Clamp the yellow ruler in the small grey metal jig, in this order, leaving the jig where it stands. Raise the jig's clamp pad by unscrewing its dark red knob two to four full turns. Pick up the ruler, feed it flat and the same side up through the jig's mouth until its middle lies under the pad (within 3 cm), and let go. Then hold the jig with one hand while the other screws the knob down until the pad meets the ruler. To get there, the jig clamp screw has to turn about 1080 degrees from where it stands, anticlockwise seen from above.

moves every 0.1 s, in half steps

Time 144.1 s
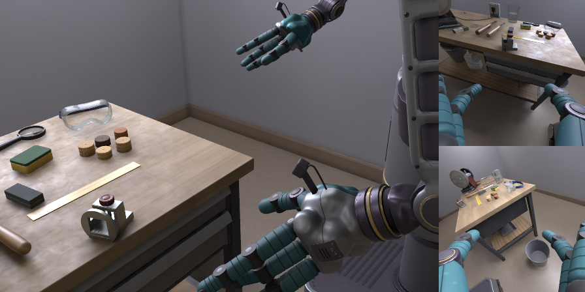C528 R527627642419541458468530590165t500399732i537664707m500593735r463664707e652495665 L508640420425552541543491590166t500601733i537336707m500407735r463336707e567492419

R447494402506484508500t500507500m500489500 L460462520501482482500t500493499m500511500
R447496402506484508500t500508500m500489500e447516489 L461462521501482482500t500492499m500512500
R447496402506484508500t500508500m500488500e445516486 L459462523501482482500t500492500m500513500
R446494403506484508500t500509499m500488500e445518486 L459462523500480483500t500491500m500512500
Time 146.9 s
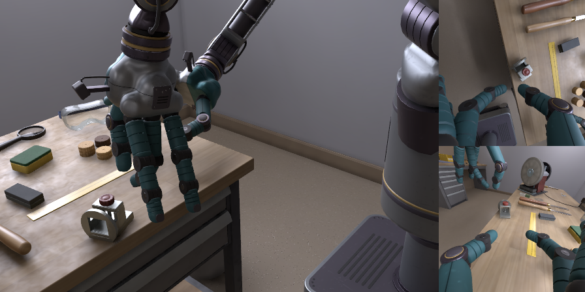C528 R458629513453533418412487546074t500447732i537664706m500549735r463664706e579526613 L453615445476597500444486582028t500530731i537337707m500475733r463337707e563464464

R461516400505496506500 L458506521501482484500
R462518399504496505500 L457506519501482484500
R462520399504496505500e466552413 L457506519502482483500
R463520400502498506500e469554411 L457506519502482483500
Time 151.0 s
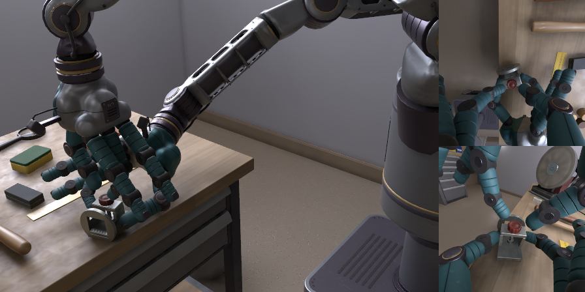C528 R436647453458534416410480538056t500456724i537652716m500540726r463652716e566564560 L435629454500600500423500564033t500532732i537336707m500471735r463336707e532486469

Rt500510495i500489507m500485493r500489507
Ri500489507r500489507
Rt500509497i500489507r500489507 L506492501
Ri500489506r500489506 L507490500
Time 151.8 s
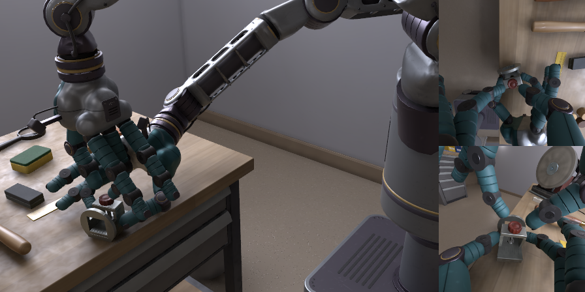C528 R436647453457534416410480538055t500456723i537627731m500540725r463627731e566564560 L435628454500600500423500564033t500532732i537336707m500471735r463336707e533486469

L503498500500502500500
L504502502500506500500
L505506504500510500500
L505506504
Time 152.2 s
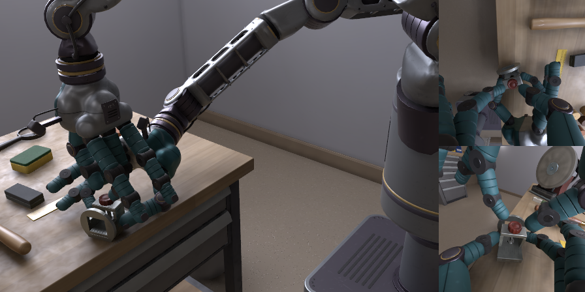C528 R436647453457534416410480538055t500456723i537625732m500540725r463625732e566564560 L436630454500600500427500568033t500532732i537336707m500471735r463336707e533486469

L504506502
L503508500
L504508499
L504508499
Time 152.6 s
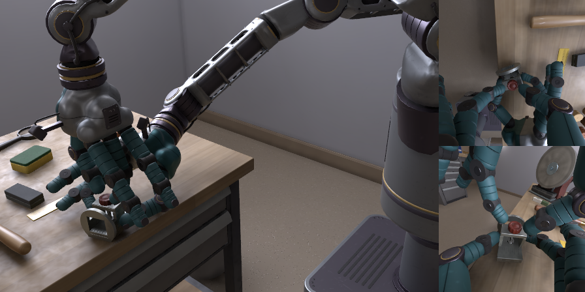C528 R436647453457534416410480538055t500456723i537625732m500540725r463625732e566564560 L436632455500600500427500568033t500532732i537336707m500471735r463336707e532487469

L503506500
L503508500
L503508500
L503508500
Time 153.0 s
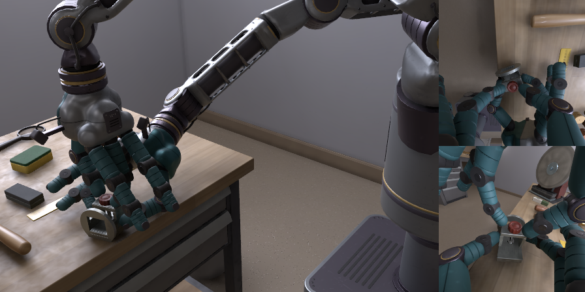C528 R436647453457534416410480538056t500456723i537625732m500540725r463625732e566564560 L436634454501600500427501568034t500533732i537336707m500471734r463336707e531488469

R504496499500500500500 L503496500
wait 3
L503496500
Rt500508498i500499500m500484494r500499500
hold
L498494501
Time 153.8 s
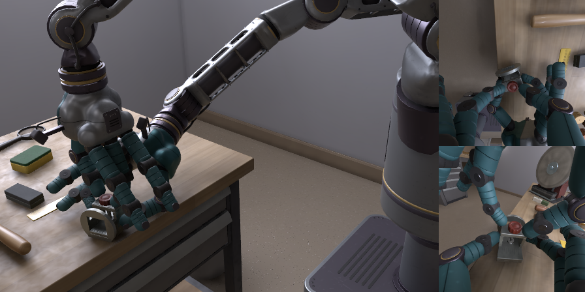C528 R436647453458534416410481538056t500456723i537624732m500540725r463624732e566564560 L436634454501600500427501568034t500533732i537336707m500470734r463336707e531488469

L496492501t500496500m500503500
Lt500498499i500501501m500504499r500501501
L502494499501502502500t500494498i500506505m500509497r500506505
L503494500t500492497i500510508m500513495r500510508
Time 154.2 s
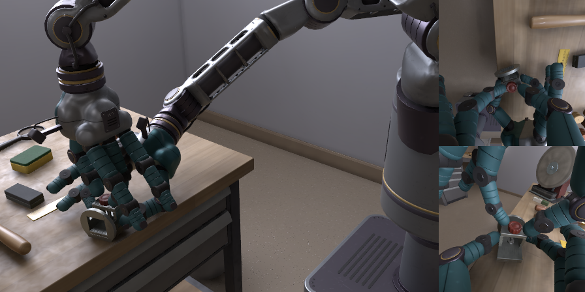C528 R436647453458534416409481538056t500456723i537624732m500540725r463624732e566564560 L435633455501600500427501568030t500530731i537336707m500472734r463336707e531488469

L503494500500486500500i500510508r500510508
L501494502498446501500i500510508m500512496r500510508
L501494502498414501500t500495499i500510507m500510497r500510507
L501494502498422501500t500498500i500511507m500506499r500511507
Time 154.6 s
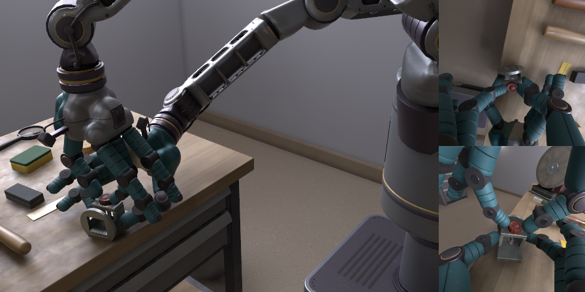C528 R436647453458534416409481538056t500456723i537624732m500540725r463624732e566564560 L435633454500600500408500540024t500527730i537350718m500475733r463350718e530487472

L501496502500450500500t500500501i500510506m500504499r500510506
L501496502500466500500
L503498500500470500500i500501501r500501501
L501498502498470501500t500498500i500498499m500506499r500498499
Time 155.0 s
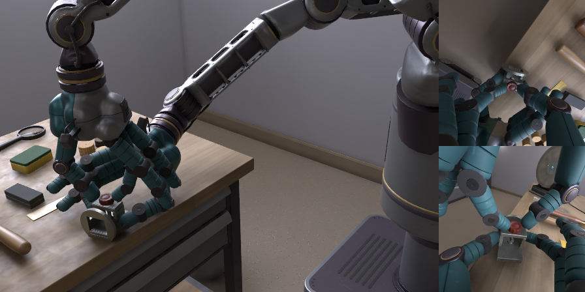C528 R436647453458534416409481538056t500456723i537624732m500540725r463624732e566564560 L435633454500600501400500509025t500528731i537359724m500474734r463359724e530487475

L501498502498470501500i500497498r500497498e489512506
L503498500500468500500i500497498r500497498e485512516
L503498500500474500500t500499500i500499499m500503499r500499499e480514537
L501498502498486501500t500500499i500501501m500500499r500501501
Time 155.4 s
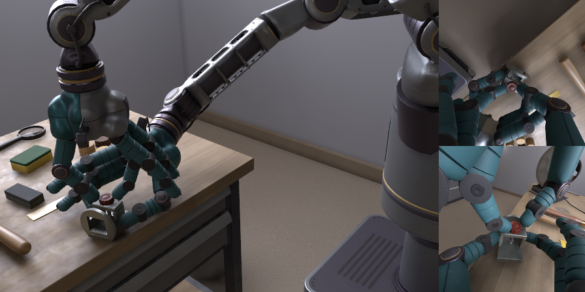C528 R436647453458534416409481538056t500456723i537624732m500540725r463624732e566564560 L435633454500600501401500488024t500527731i537356722m500475734r463356722e529487479

Lt500501500m500499500
R506494501 Lt500502500m500498500e485512514
L503498500500514500500t500503500m500498500e483514518
L501496502500546500500t500502500
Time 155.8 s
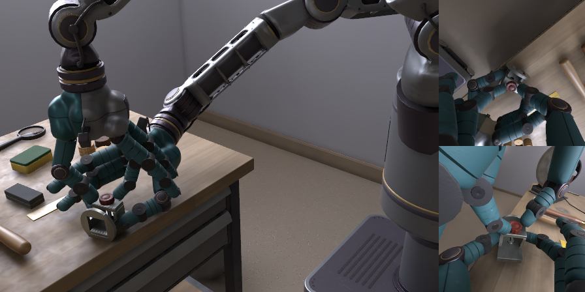C528 R436647453458534416409481538056t500456723i537624732m500540725r463624732e566564560 L435633454500600500401500485028t500528731i537357723m500472734r463357723e528487482

L503496500500572500500
L503496498500588500500
L504496499500600500500
R503496500 L504494499500606500500
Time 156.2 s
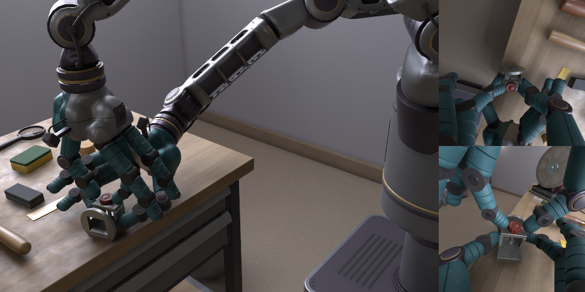C528 R436647453457534416410481538056t500456723i537624732m500540725r463624732e566564560 L435633455500600499412500548031t500530731i537358723m500471734r463358723e529487478

L503494500500606500500m500501500
L503496500503600500500t500500501i500478483r500478483
L503496500502566499500t500501500i500478484r500478484
Rt500508498m500484494 L503496498502526499500t500498500i500486489m500505499r500486489
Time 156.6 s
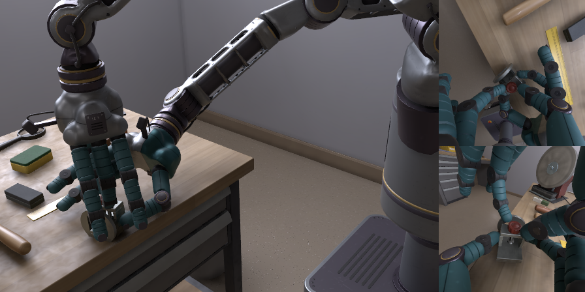C528 R436647453458534416409481538055t500456723i537624732m500540725r463624732e566564560 L435633455500600499460501592031t500530731i537347715m500471734r463347715e530487474

Lt500494498i500507505m500510497r500507505
L504496499501490502500t500492497i500510508m500512496r500510508
L504496502501456502500t500493498i500510508r500510508
L504494502500418500500t500493498i500510507m500511497r500510507e486510515
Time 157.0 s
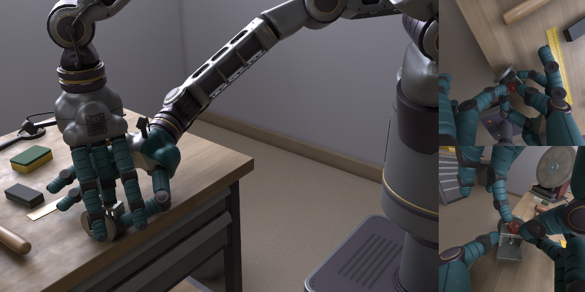C528 R436647453458534416409481538055t500456723i537624732m500540724r463624732e566564560 L435633454500600500460500592025t500528731i537347715m500474733r463347715e530487474

L501496502500396500500i500511507r500511507
L501496502500390500500i500511507r500511507
L502496503498390501500t500496499i500511506m500509497r500511506
L502496503498392501500i500511506r500511506
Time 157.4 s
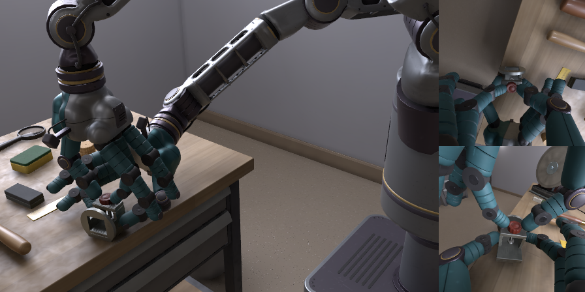C528 R436647453458534416409481538056t500456723i537624732m500540724r463624732e566564560 L435633454500600501404500529025t500527731i537361725m500474734r463361725e528487479

L502496503498406501500t500497499i500505503m500506498r500505503
L502496503498444501500t500499500i500496498m500502500r500496498
L501496502497482500500t500501500i500492496m500499500r500492496
Lt500502500m500499500e485516514
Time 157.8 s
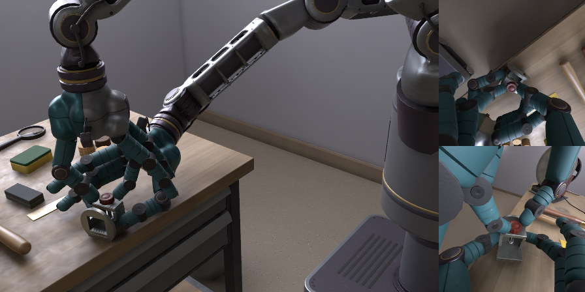C528 R436647453458534416409481538056t500456723i537624732m500540724r463624732e566564560 L435633454500600500402500483026t500527731i537364726m500473734r463364726e527487484

L501498502500518500500m500499500
L504498502500558500500
L503496498500596500500
L503496498500612500500
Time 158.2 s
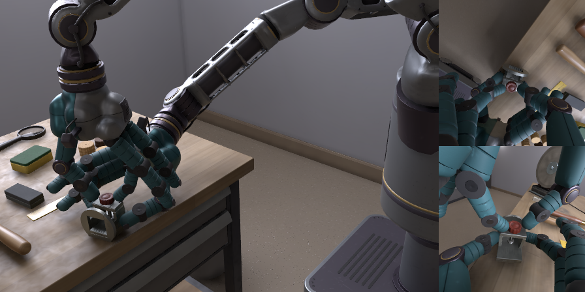C528 R436647453458534416409481538056t500456723i537624732m500540724r463624732e566564560 L435633455500600499402500521030t500529731i537359724m500471734r463359724e528488483

L503494500501610502500m500501499
L503494500503608500500
L503494500502606499500
L503496500502580499500t500502501i500477483m500500501r500477483
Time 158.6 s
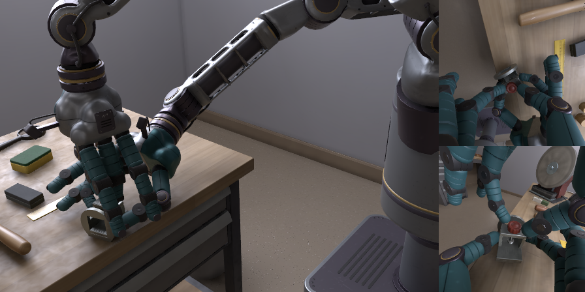C528 R436647453458534416409481538055t500456723i537624732m500540724r463624732e566564560 L435633454500600499448501586029t500529731i537359724m500471734r463359724e529487476

L503496500502540499500t500499500i500480485m500504499r500480486
Lt500495499i500494495m500509498r500494495
L503496500501496502500t500493498i500510507m500512496r500509507
L503496500501472502500r500510508
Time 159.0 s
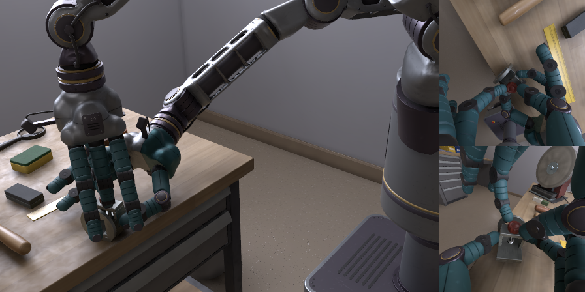C528 R436647453458534416409481538055t500456723i537624732m500540724r463624732e566564560 L435633454500600500464500593026t500528731i537346715m500474734r463346715e530487475

L504496502501432502500t500493498i500511507m500511497r500511507
L502496503500402500500i500511507r500511507
L502496503500392500500i500511507r500511507
L502496503498390501500i500511506m500512496r500511506
